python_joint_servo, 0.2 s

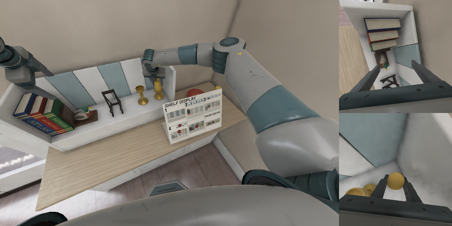R joints 92 11 -105 75 -111 73 86, 788 -43 1014, 42 -12 -90, -28 -96 0, 49. L joints 74 63 -53 108 -114 101 136, 645 466 1179, 40 16 -90, 89 15 43, 112. Torso joints 806. Base. Camera 130 -10 1523, 60 -11 -79, -17 -99 0
right.servo_j([1.602, 0.192, -1.831, 1.302, -1.937, 1.273, 1.499])
right.gripper.move(0.049)
left.servo_j([1.288, 1.091, -0.920, 1.883, -1.990, 1.764, 2.377])
left.gripper.move(0.112)
torso.move(0.806)
base.move(0.000, 0.000, 0.000)

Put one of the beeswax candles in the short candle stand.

right.servo_j([1.599, 0.190, -1.832, 1.298, -1.937, 1.272, 1.498])
right.gripper.move(0.072)
left.servo_j([1.288, 1.091, -0.920, 1.882, -1.991, 1.764, 2.377])
